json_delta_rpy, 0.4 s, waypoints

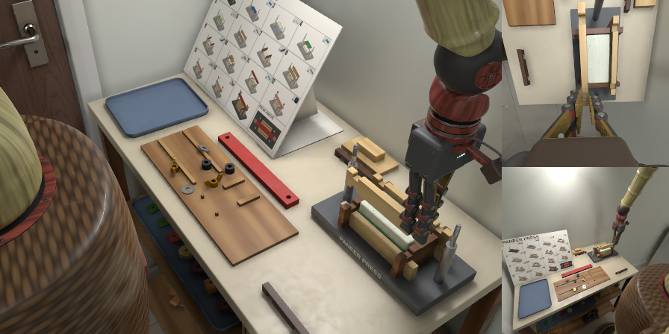R 601 -116 143, 0 0 -100, 99 15 0, 11. Camera 140 -510 732, 32 69 -66, 91 -42 0

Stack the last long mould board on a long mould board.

{"arm": {"position": {"x": -1.0, "y": 0.8, "z": -7.2}, "rotation": {"roll": 0.0, "pitch": -0.2, "yaw": -0.1}, "grip": 0.06}}
